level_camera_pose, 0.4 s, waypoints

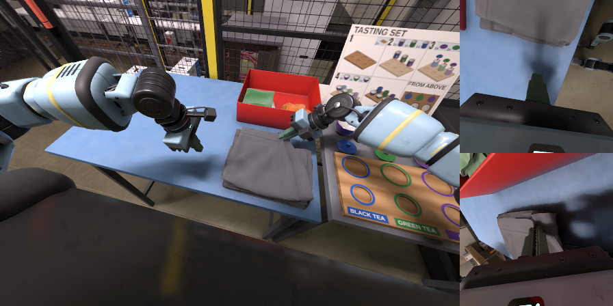R 205 447 396, -56 81 19, 79 59 -18, 3. L -97 376 289, 22 97 12, -23 17 -96, 0. Base. Head 14 54. Camera 504, 0 81 58, 100 0 0
R551612349444581519579559482003 L476594322522597512477517404000 B500500500 E500500

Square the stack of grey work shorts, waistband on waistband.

R552611349444581519579559482018
